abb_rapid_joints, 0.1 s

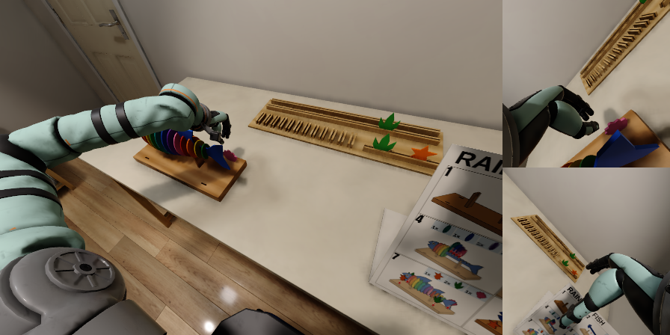R joints 154 62 -85 110 141 -109 116, 422 -59 1177, 0 0 -100, 100 0 0, 81, tips 13 -11 103, 18 88 105, 3 89 106. L joints 35 92 -20 123 78 -76 75, 517 369 881, 6 8 -100, -100 -7 -6, 11, tips 13 -27 104, 18 -51 105, 4 -51 105. Torso joints 147. Base. Head 30 37. Camera 201 45 1252, 51 40 -76, 48 -87 -13
T_ROB_R: MoveAbsJ [154.1,62.3,-85.0,110.4,140.9,-108.5,115.6], vmax, fine, tool0;
T_ROB_R: g_MoveTo 80.6;
T_ROB_R: Set_thumb [12.7,-10.7,103.2];
T_ROB_R: Set_index [17.9,88.1,104.6];
T_ROB_R: Set_middle [3.0,89.2,105.7];
T_ROB_L: MoveAbsJ [35.3,92.3,-19.6,123.0,78.5,-76.1,75.4], vmax, fine, tool0;
T_ROB_L: g_MoveTo 11.5;
T_ROB_L: Set_thumb [13.1,-26.9,104.3];
T_ROB_L: Set_index [17.5,-51.0,105.0];
T_ROB_L: Set_middle [3.9,-50.9,105.2];
Set_torso [146.9];
Set_base [0.0,0.0,0.0];
Set_head [30.0,37.1];

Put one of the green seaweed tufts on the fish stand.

T_ROB_R: MoveAbsJ [154.0,62.3,-85.0,110.3,140.8,-108.5,115.6], vmax, fine, tool0;
T_ROB_R: Set_thumb [12.6,-10.6,102.7];
T_ROB_R: Set_index [17.9,89.1,104.5];
T_ROB_R: Set_middle [3.1,88.5,105.6];
T_ROB_L: MoveAbsJ [45.0,91.4,-20.7,122.2,86.9,-84.3,76.7], vmax, fine, tool0;
T_ROB_L: g_MoveTo 11.8;
T_ROB_L: Set_thumb [13.1,-27.0,104.3];
T_ROB_L: Set_index [17.5,-51.4,105.2];
T_ROB_L: Set_middle [3.9,-50.8,105.2];
